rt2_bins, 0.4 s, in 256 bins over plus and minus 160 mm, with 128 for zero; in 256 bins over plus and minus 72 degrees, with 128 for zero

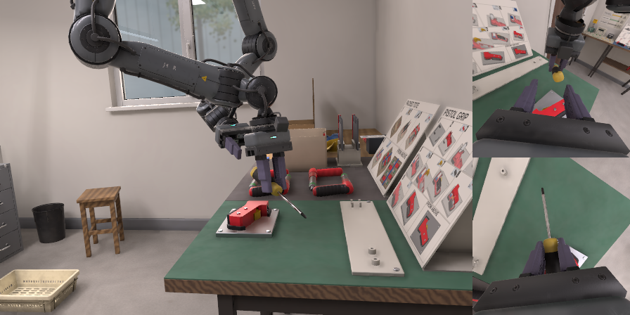R 306 -104 127, 13 -9 -99, -57 -82 0, 28. L 196 9 185, 72 -60 -35, -64 -77 0, 52. Base. Camera 633 -926 350, -45 88 -17, 90 44 -6

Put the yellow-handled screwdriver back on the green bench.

0 116 93 126 124 122 156 206 125 130 130 128 128 128 113 128 128 128
